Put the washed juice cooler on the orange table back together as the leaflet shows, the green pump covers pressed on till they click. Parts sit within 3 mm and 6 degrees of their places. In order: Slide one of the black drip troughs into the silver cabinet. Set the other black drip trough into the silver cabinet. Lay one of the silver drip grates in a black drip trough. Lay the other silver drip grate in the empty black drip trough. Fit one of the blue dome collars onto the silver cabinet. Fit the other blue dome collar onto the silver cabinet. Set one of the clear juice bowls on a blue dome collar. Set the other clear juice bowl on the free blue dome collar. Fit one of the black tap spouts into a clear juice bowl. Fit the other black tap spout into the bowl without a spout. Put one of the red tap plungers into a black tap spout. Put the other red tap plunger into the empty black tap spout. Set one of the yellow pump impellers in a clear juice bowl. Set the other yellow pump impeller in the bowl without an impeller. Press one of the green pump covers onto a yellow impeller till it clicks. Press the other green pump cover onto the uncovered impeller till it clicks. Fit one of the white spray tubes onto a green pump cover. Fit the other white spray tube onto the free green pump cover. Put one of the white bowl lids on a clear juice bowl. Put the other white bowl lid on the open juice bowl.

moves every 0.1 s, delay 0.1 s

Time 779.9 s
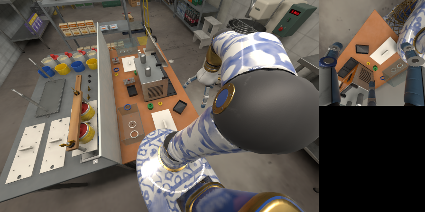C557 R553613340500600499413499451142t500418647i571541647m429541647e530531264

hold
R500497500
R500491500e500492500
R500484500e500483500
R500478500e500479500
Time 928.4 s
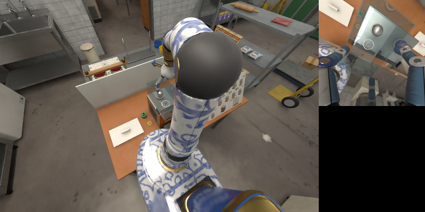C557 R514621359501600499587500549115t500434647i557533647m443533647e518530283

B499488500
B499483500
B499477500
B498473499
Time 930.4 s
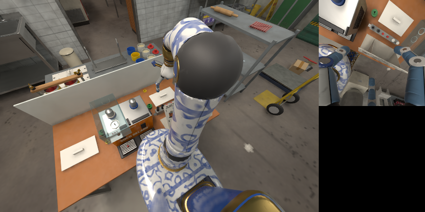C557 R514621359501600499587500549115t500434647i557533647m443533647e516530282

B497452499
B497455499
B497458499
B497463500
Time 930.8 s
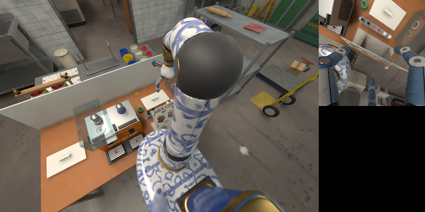C557 R514622359501600499587500549115t500434647i557533647m443533647e516530282

B497467500
B498471499
B498475499
B499480500
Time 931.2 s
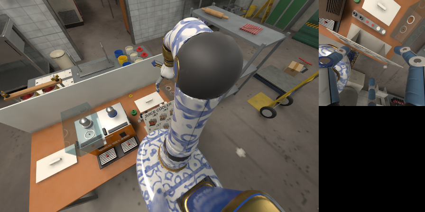C557 R514621359500600499587500549115t500434647i557533647m443533647e517530283

B499485500
B499490500
B500495500
hold
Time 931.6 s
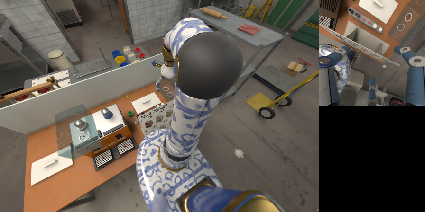C557 R514621359500600499587500549115t500434647i557533647m443533647e518530283

hold
hold
hold
hold
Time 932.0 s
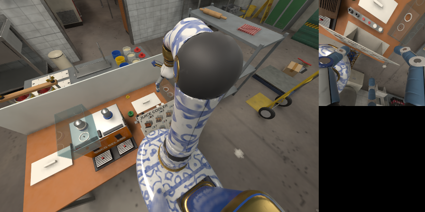C557 R514621359501600499587500549115t500434647i557533647m443533647e518530283

R502508509
R505517520
R506526530
R508532536
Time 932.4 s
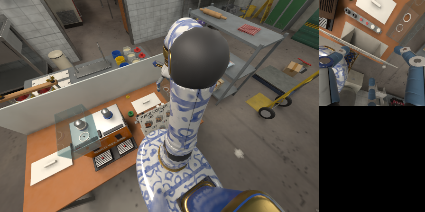C557 R516626365501600499587500549115t500434647i557533647m443533647e516531289

R510535540
R510536541
R510536540
R510536541
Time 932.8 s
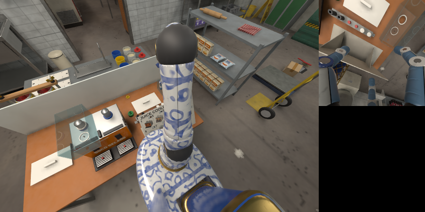C557 R520642382501600498587500549115t500434647i557533647m443533647e511538310

R509536541
R509537541
R510536540
R510536540501499500500
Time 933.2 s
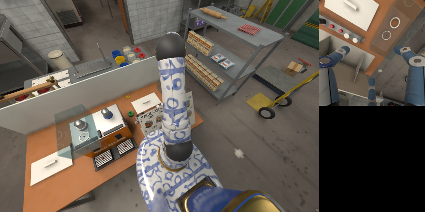C557 R524658400501600498587500549115t500434647i557533647m443533647e510551330

R509536541
R510536541
R509534539
R508531535
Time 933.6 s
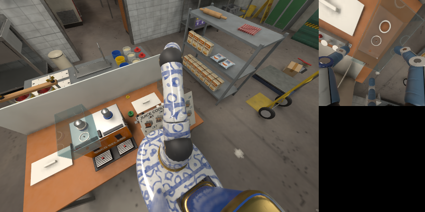C557 R528674418501600497587500549115t500434647i557533647m443533647e513571347

R506524527
R505516519
R503508510
hold
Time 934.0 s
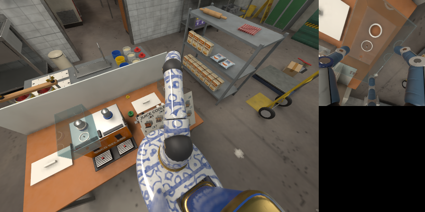C557 R531683428501600498587500550115t500434647i557533647m443533647e517588355

hold
hold
hold
hold
hold
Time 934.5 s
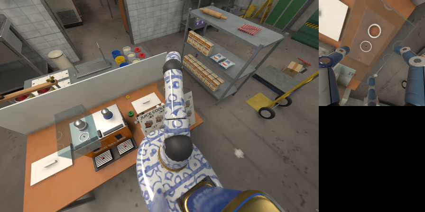C557 R531683428501600499587500550115t500434647i557533647m443533647e517589355

hold
R501500501
hold
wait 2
R499510499
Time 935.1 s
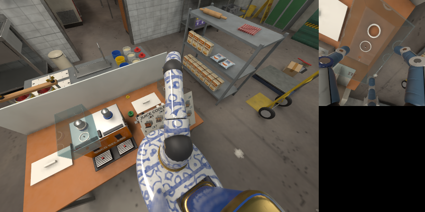C557 R531683429501600499587500550115t500434647i557533647m443533647e517590355

R498521498
R498525498
R499524499501499501500
R500519500
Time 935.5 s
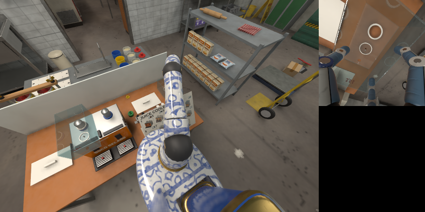C557 R530692428501600499587500550115t500434647i557533647m443533647e517593356

R500514500500500500500
R500508499
hold
hold
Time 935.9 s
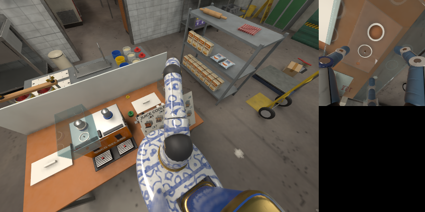C557 R531697428501600499586500550115t500434647i557533647m443533647e518597357

hold
Rt500495501i505503501m495503501
Rt500491499i510506498m490506498
Rt500482495i518511494m482510494
Rt500482494i517510493m483510493
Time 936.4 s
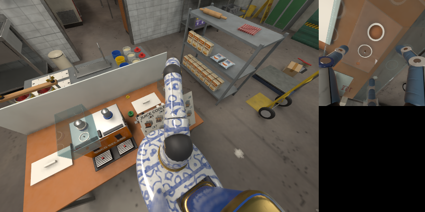C557 R531697428501600499586500550126t500430647i562535647m438536647e518597357

Rt500486495i516509492m482511491
Rt500485494i515511490m485511491
Rt500481491i513513491m488513491
Rt500478488i509516491m491517490
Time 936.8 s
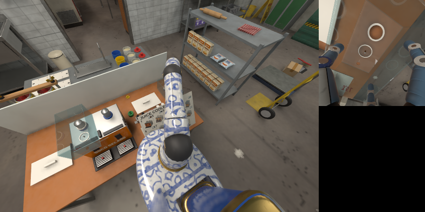C557 R531697428501600499587500550142t500422645i577540642m422540642e518597357

Ri507519491m492519490
Rt500476488i507519491
Rt500473487
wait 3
R499498500
R499488500
R499476500
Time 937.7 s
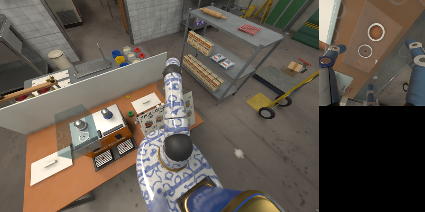C557 R530697428500600499587500550142t500427646i580540642m421540642e518597357

R495466495
R490459489
R482454481
R475453475
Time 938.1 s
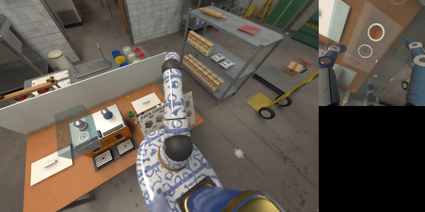C557 R528684426501600499586500550142t500427646i580540642m421540642e515586354

R472453471
R472453471
R470453470
R469455468
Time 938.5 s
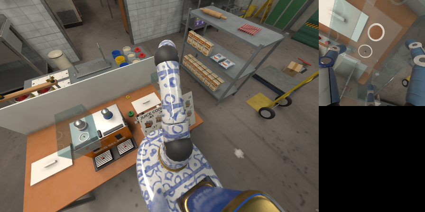C557 R517665414501600500587499550142t500427646i580540642m421540642e507565342

R468458466
R467460465
R465462465499500500500
R464465464
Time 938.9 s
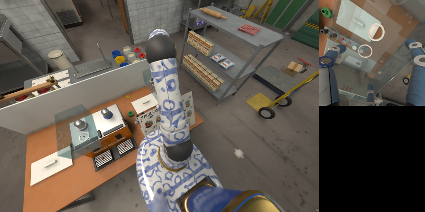C557 R503647400501600500587499550142t500427646i580540642m421540642e502549326

R464468462
R463470461
R461473460
R460476458
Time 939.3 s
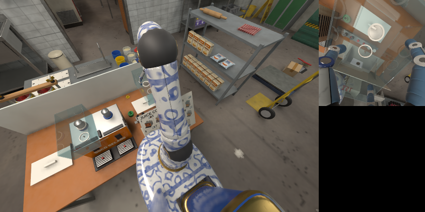C557 R487633383501600500587499550142t500427646i580540642m421540642e500539309

R459479458
R459482458
R458485457
R458488456
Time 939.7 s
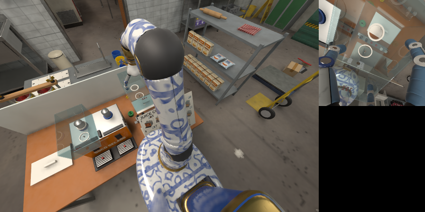C557 R469625365501600500587499550142t500427646i580540642m421540642e501534296

R458490456
R458493456
R458496456
R459498457
